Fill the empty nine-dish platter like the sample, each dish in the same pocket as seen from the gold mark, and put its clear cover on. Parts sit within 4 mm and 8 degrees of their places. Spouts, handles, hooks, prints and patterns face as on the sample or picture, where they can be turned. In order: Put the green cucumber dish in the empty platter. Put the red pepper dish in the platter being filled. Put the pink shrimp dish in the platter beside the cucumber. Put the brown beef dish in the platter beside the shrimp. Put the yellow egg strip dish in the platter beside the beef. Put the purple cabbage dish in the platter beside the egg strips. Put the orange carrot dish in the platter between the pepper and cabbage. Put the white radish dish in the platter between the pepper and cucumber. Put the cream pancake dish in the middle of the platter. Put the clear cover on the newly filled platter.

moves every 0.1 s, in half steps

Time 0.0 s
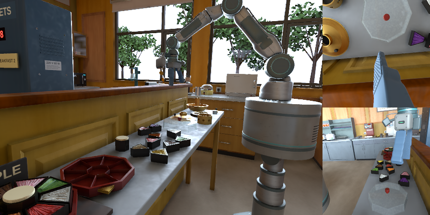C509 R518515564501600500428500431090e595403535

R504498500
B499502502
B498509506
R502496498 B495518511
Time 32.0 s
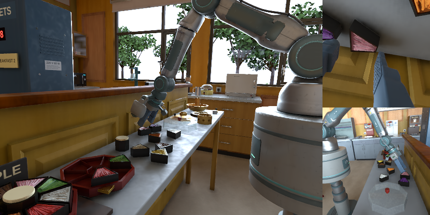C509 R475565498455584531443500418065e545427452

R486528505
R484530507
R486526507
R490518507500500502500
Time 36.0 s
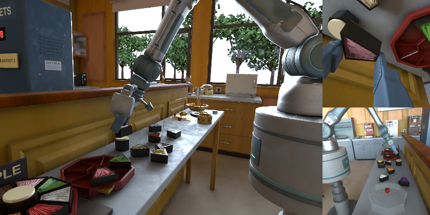C509 R459553425455589507483499401057e541415415

R500498472502500502500
R498498472502500504500
R500500474502502504500
R497500456502504506500
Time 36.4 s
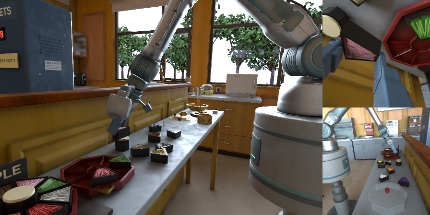C509 R458552420455589508483500402057e540416411

R489498425505506512500
R484502409505508516500
R482510407501512518500
R488520433499512512500
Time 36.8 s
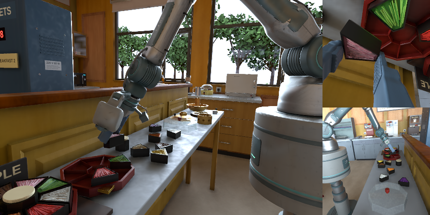C509 R455555401448584514475501403057e539418399

R494524468
R497520490498502502500
hold
R504500500
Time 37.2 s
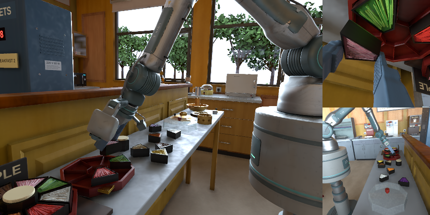C509 R454558399447583515473500404057e536422396

hold
R504498502
R504502504
R506508506
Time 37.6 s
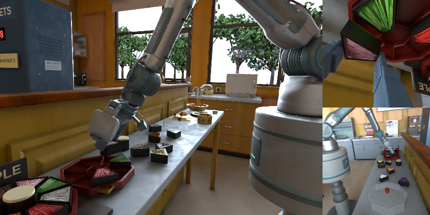C509 R454559399447583515473500404057e536422395

R506518506
R504526506
R504530504
R504528502
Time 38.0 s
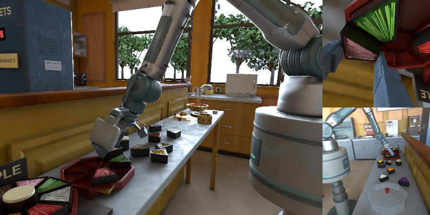C509 R455565400447584515473500404057e533426396

R502522502
R502518502
R502512502
R502506502
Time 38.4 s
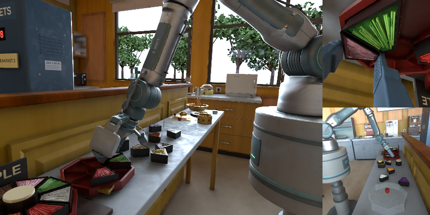C509 R454569400447583515473500404057e531429395

R504502502
hold
R504500500500500500510
R502500498500500500507
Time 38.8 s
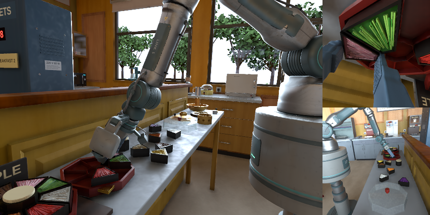C509 R455569400447583515473500404057e531429395

hold
R502498498
hold
hold
hold
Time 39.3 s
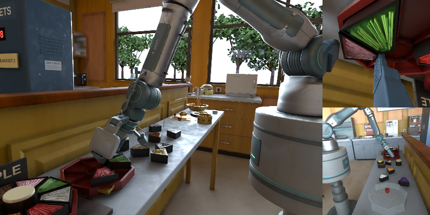C509 R454569399447583515473500404065e531430395

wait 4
R504498504
hold
hold
R502496502
hold
hold
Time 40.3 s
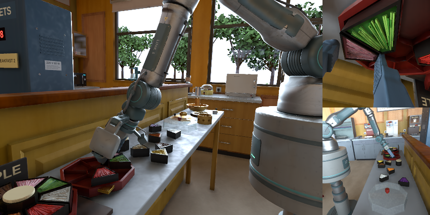C509 R455569399447583515473500404065e531430395

R502482502
R502468502
R504454502500504500500
R506452504498508500500
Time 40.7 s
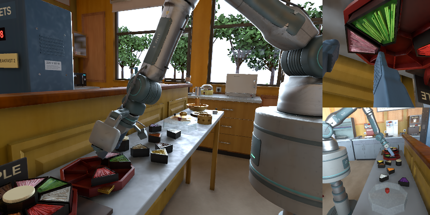C509 R455565400447583515473500404065e533426395

R509466509498518500500
R513486517498528502500
R517498521498536502500
R522498527496538502503
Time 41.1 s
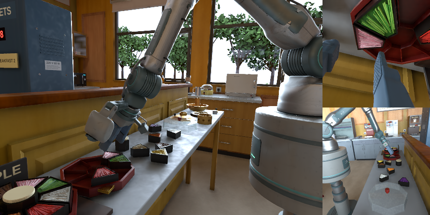C509 R457560402450583524455498411065e535423394

R526498532496538502500
R530498538496538502500
R533498540496538502500
R533498540496538502500
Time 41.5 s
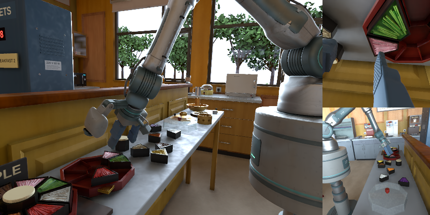C509 R461560409456583533435495425068e536422394

R533498540496538502500
R532498538496538500500
R534498538496538500500
R534498538496538500500
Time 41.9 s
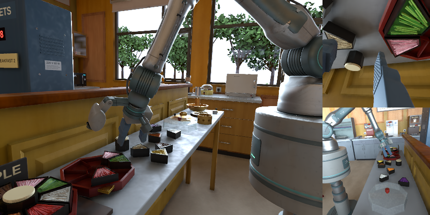C509 R469560418467584542414492449068e536422396

R532498538496538500500
R532498538496536500500
R532500538494536500500
R534498538494538500500
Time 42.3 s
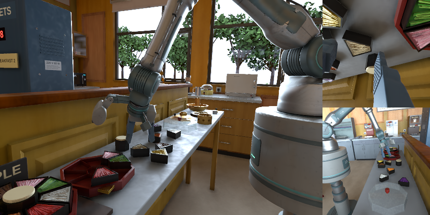C509 R474560425478586547405491471068e536422399

R534498538494538500500
R534498536494538498500
R532498536494538498500
R532498536494536498500
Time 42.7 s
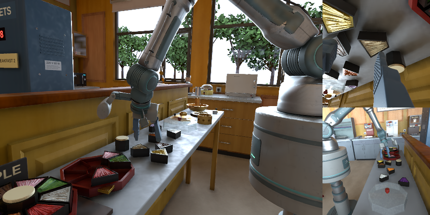C509 R481560432491588547400490500068e535421404

R534498536494536498500
R534498536494538500500
R534498536494538500500
R532500536494536498500
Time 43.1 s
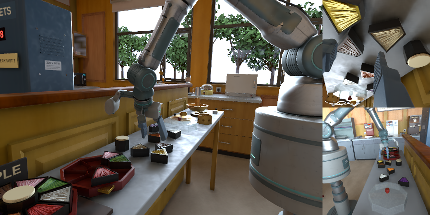C509 R488560440504590543404491527068e536421410

R532498534492536499500
R532498532492538499500
R528498528492538499500
R525500522492536497500
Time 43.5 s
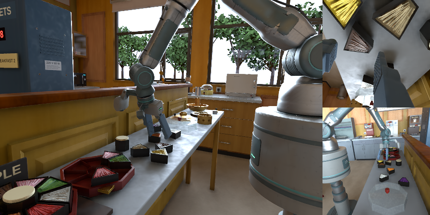C509 R495561447518592534417495556068e536422418

R519500517492534497500
R515502511494530498500
R510508505496520498500
R504512504498510500500
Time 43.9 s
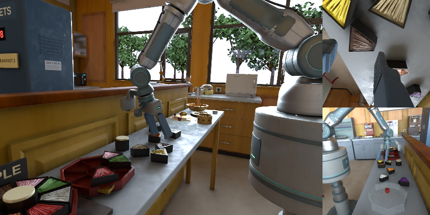C509 R498562450526593525431500572068e535424423

R502508502500504500500
hold
hold
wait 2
R502498498
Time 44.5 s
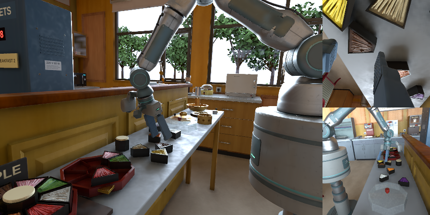C509 R498563450526593524432500574068e535425423

hold
hold
hold
R506510502
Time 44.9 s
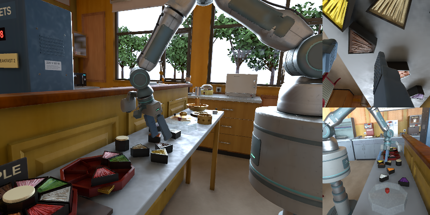C509 R498563450526593524432500574068e535425423

R510522501498498500500
R514530505
R514532507500498500500
R512530507
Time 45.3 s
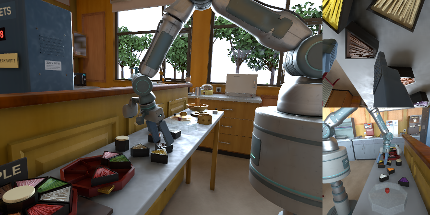C509 R500569451526594524431500573068e533428424

R508522505
R504510504
R504504502500500500486
R504498500
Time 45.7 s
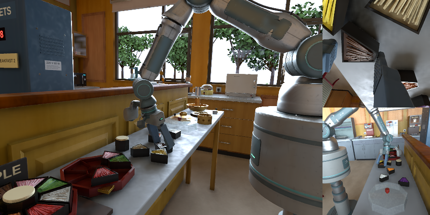C509 R501573452526593524431501573063e532430425

R504498498
hold
hold
R502496500500500500496
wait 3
R502498500
hold
hold
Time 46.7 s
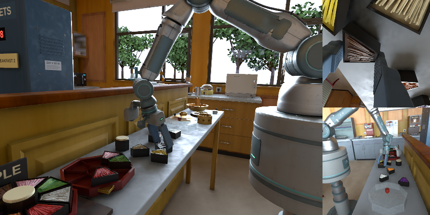C509 R501573451526593524431500573057e532430425

R502484500
R502466500
R502444498500496500500
R500430498500490500500
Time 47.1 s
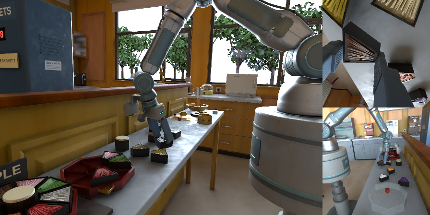C509 R501565451526593525430500571057e534426424

R496438494500478500500
R491456491500470500500
R487476487500466500500
R481488483500464500500
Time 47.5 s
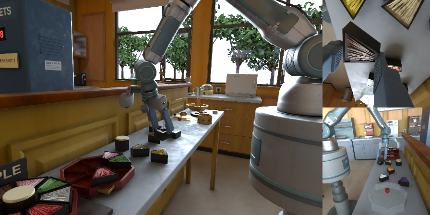C509 R499557449520594529418500557057e539418421

R479496479500462500500
R476498475500462500500
R476496475500464500500
R476496473500464500500
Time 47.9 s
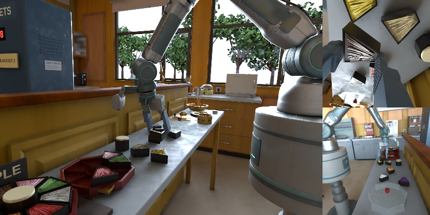C509 R493557444511593534404501529057e539417416

R476498475500462500500
R474498474500462502500
R474498474500464502500
R474498474498464500500
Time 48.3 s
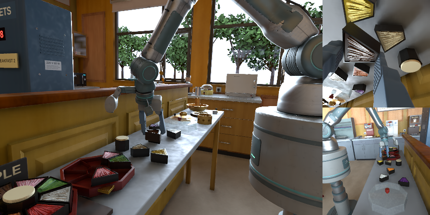C509 R487557438501593536400500501057e539417412

R476498475498462500500
R476496475500464500500
R476496473500464502500
R474498474500462500500
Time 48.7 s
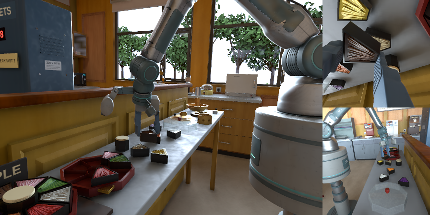C509 R481557433491593534403500474057e539416409

R474498474500462500500
R474498474500464500500
R476496473500464502500
R476496473498462502500
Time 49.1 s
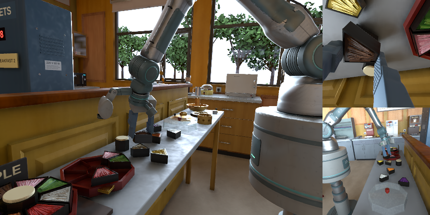C509 R476557428483593532413501452057e539417407

R476496473498462500500
R476498473500464500500
R476498473500464500500
R476498473500462500500
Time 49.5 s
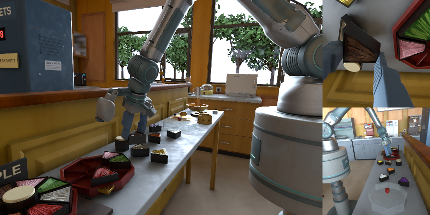C509 R470557421474594525432501427057e539417406

R476496473500462500500
R478498471500464502500
R478498471500464502500
R476498473500462500500
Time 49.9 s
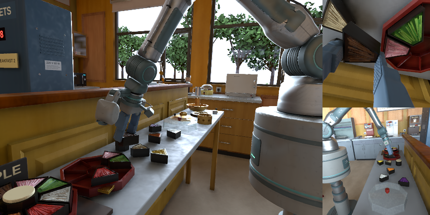C509 R464557415468593517454501411057e539417405

R476496473498462500500
R478496473498464500500
R480496473500464500500
R480496473500464500500
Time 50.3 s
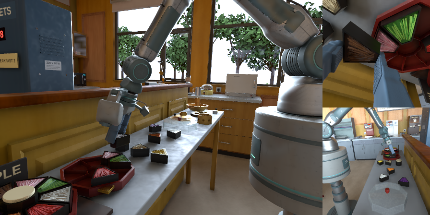C509 R459557409465594507480500402057e538419405

R480498475500466500500
R480498475500468502500
R482498475500468502500
R482498475500466500500
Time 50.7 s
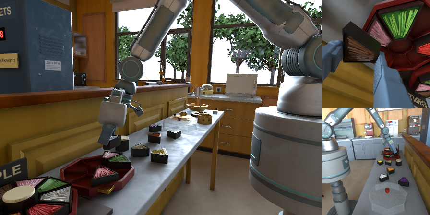C509 R455557404464593499503500400057e536420405

R480496475500464500500
R482496475500462500500
R485496477500462500500
R487498481500462500500
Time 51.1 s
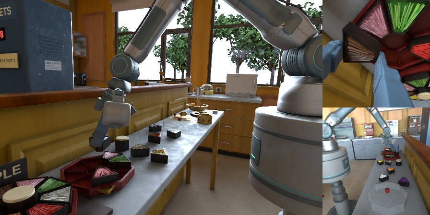C509 R450557398466594490530500405057e534423405

R489498485500464500500
R493500488500468502500
R500508494500480502500
R502512500500490500500
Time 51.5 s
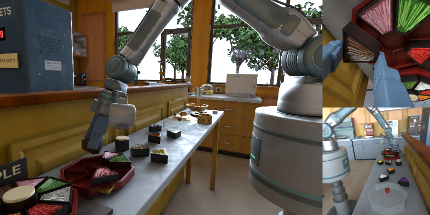C509 R449558396468593484547501412057e532426407

hold
R502500502
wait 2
R502504502
R502512502
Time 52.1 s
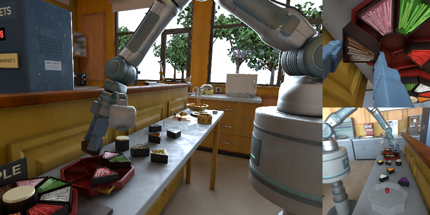C509 R449559396469594483549500413057e531427407

R502522502
R502526502
R502528502
R504526500
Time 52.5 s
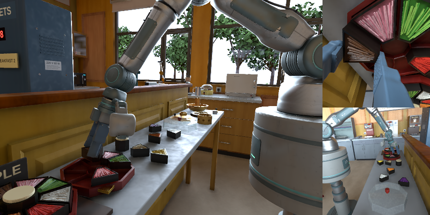C509 R449566396469594483549500413057e529431407

R504520500
R502514500
R502508502
R502504502
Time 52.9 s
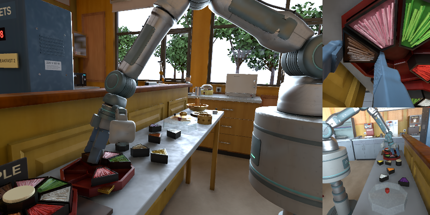C509 R449570396469594483549500413057e527434407

R502500502
R504498502500500500510
R504498500
R504496498
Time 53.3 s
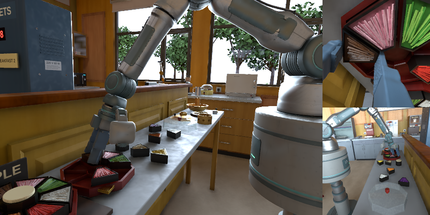C509 R449570396469594483549500413065e527434407

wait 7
R504496502
hold
hold
hold
R502484502500498502500
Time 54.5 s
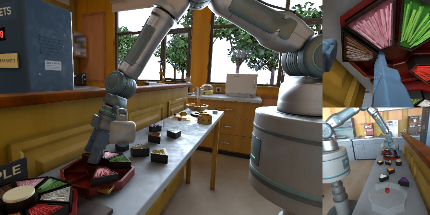C509 R449570396469594483549500413068e527434407

R502468502500500504500
R504454502498504504500
R506454502498508504500
R508468505496518504500
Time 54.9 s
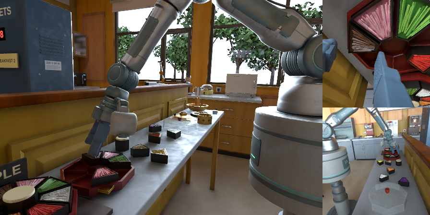C509 R449563396467593483547501412068e531428407

R510486507494528504500
R517496511492534502500
R523496513492536502500
R529496516494538502500
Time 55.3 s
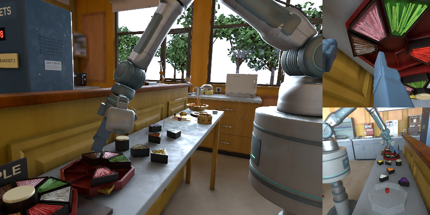C509 R452561398461591488525497403068e533424406

R533498518494538500500
R535498520496538500500
R537498520496538500500
R539500520498538500500
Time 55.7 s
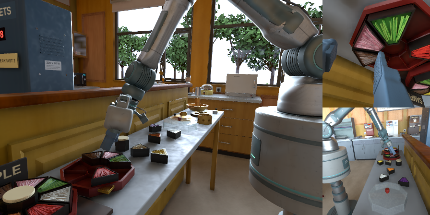C509 R458560402458591496496494400068e536421405

R537500522498538500500
R537500522500536500500
R539500522500536500500
R539500520502536500500
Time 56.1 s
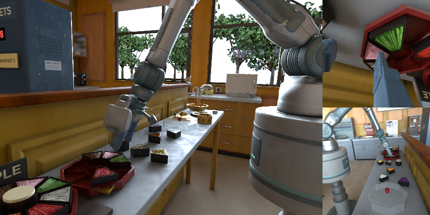C509 R465560406459591507469494405068e538418403

R539498520502536500500
R539498520502536500500
R539500522502536502500
R537500522504536502500
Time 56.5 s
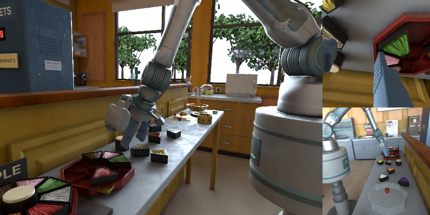C509 R473560410462590519445495417068e540416401

R537498522504536500500
R537498520504536500500
R539498520506536500500
R539498520506536500500
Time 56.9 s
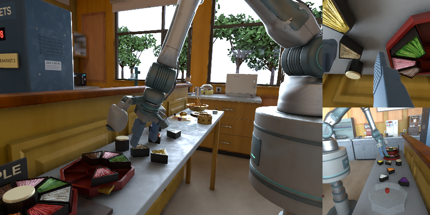C509 R481560414469590532425497434068e540416398

R537498520506536502500
R537498520506538502500
R537496520506538500500
R533496518506536500500
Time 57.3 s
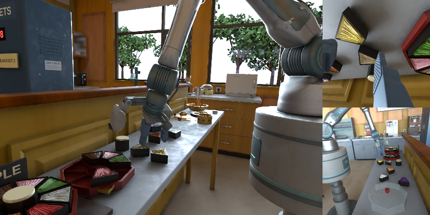C509 R488560418479588543410499457068e540416396

R529498514506536502500
R523502511506534502500
R517506509506532502500
R510510507504522500500
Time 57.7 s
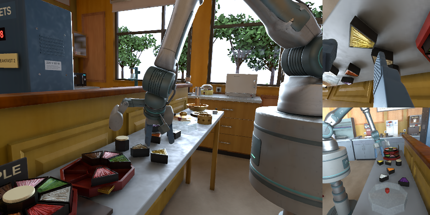C509 R492561420489586550402500479068e538419394

R506514504502510500500
R504510502
R502502500500500500500
hold
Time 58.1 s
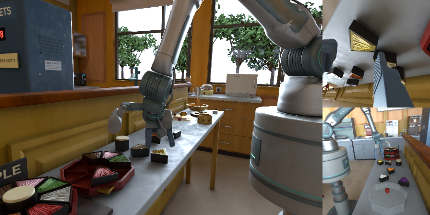C509 R493563421493585552401500486068e537421393

hold
R502508508
R503520514
R503528520
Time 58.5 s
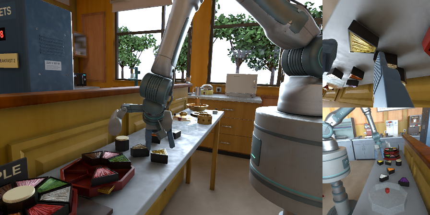C509 R493565422493585552401500486068e535423394

R501530520
R501526518
R501520514
R500510508
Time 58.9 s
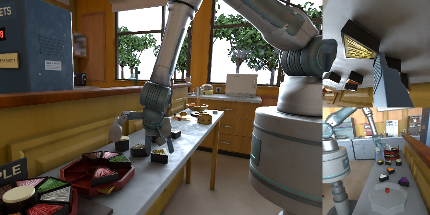C509 R493571425493585552401500486068e532428396

R502502504498500500486
R504498502
R506496502
hold
